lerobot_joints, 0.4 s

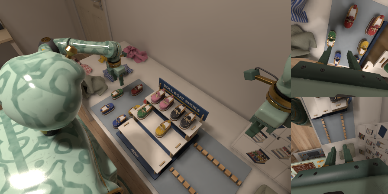R joints 149 46 -118 85 -104 126 -100, 504 -311 410, 0 0 -100, 100 0 0, 23. L joints 108 67 -100 113 124 -104 81, 458 331 169, 1 0 -100, 5 -100 0, 50. Torso joints 263. Base. Camera 145 -281 799, 42 50 -76, 75 -66 -2
{"right_j1.pos": 148.5, "right_j2.pos": 45.5, "right_j3.pos": -118.2, "right_j4.pos": 84.5, "right_j5.pos": -103.9, "right_j6.pos": 126.2, "right_j7.pos": -100.5, "right_grip.pos": 21, "left_j1.pos": 108.2, "left_j2.pos": 66.9, "left_j3.pos": -99.6, "left_j4.pos": 113.0, "left_j5.pos": 123.9, "left_j6.pos": -103.8, "left_j7.pos": 80.9, "left_grip.pos": 46, "t1.pos": 263.1, "forward.pos": 0.0, "left.pos": 0.0, "turn_left.pos": 0.0}

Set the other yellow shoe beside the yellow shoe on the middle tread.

{"right_j1.pos": 148.6, "right_j2.pos": 45.5, "right_j3.pos": -118.2, "right_j4.pos": 84.6, "right_j5.pos": -103.9, "right_j6.pos": 126.3, "right_j7.pos": -100.5, "right_grip.pos": 21, "left_j1.pos": 97.4, "left_j2.pos": 69.5, "left_j3.pos": -100.1, "left_j4.pos": 107.5, "left_j5.pos": 112.0, "left_j6.pos": -93.0, "left_j7.pos": 69.7, "left_grip.pos": 46, "t1.pos": 263.1, "forward.pos": 0.0, "left.pos": 0.1, "turn_left.pos": 0.0}
